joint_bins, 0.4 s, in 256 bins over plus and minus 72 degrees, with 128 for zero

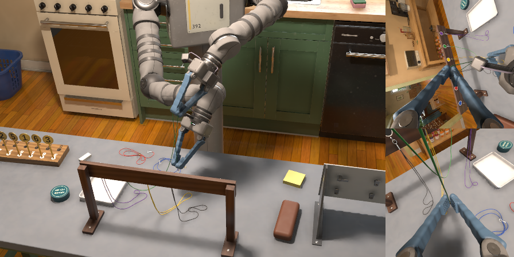R joints 53 8 -38 72 37 -131 121, 726 -242 942, 43 -57 -70, -80 -60 0, 2. L joints 105 -6 -106 46 138 -41 78, 735 -230 1155, 42 -69 -59, -23 54 -81, 0. Camera 1907 -356 1965, -79 12 -60, 18 98 -5

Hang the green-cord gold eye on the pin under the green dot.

127 131 125 132 129 127 120 0 127 127 128 126 128 129 127 0
